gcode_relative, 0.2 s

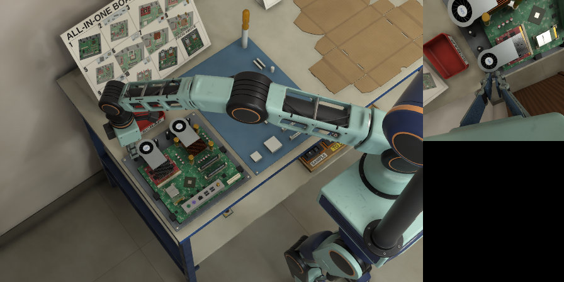R 555 432 69, 0 -1 -100, -98 21 0, 10. Base. Camera -184 678 1521, 38 -27 -88, -61 -80 -2

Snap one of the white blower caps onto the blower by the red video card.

G91 G1 X0.1 Y0.3 Z0.9 A0.0 B0.0 C0.0 S0.0
